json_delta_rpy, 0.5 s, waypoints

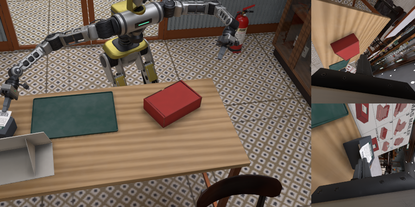R 143 -857 88, 67 -60 -44, 33 -30 90, 2. L 529 229 231, 43 -72 -55, 74 -8 67, 0. Base. Camera 1503 -979 1377, -55 44 -71, 58 81 5

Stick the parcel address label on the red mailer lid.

{"right": {"position": {"x": 1.2, "y": -1.5, "z": 17.1}, "rotation": {"roll": 1.0, "pitch": 1.1, "yaw": 0.1}, "grip": 0.00}, "left": {"position": {"x": 0.3, "y": -1.0, "z": 0.3}, "rotation": {"roll": 0.1, "pitch": 0.0, "yaw": 0.0}}, "base": {"forward": -0.1, "left": 0.0, "turn_left": 0.0}}
